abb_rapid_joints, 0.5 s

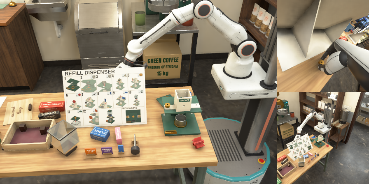R joints 0 43 84 -127 -32 120, 781 92 22, -1 0 -100, 84 54 0, 8, tips 21 45 177, 22 86 178, 9 63 96, -14 58 85, -30 58 77. Torso joints 531. Base. Camera 705 1273 940, -2 -80 -61, -100 5 -3
MoveAbsJ [-0.1,43.1,84.4,-127.3,-31.7,120.1], vmax, fine, tool0;
g_MoveTo 7.8;
Set_thumb [21.0,45.5,176.5];
Set_index [22.1,86.4,178.3];
Set_middle [9.3,62.6,95.9];
Set_ring [-13.6,57.7,84.9];
Set_little [-30.1,57.7,76.7];
Set_torso [531.2];
Set_base [0.0,0.0,0.0];

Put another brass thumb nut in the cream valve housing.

MoveAbsJ [2.4,33.9,92.5,-126.7,-35.0,119.3], vmax, fine, tool0;
g_MoveTo 0.0;
Set_thumb [22.4,58.9,172.6];
Set_index [24.0,73.4,174.3];
Set_middle [9.3,63.6,89.3];
Set_ring [-14.1,60.1,80.3];
Set_little [-30.2,59.1,72.6];
Set_base [-0.2,0.1,0.0];
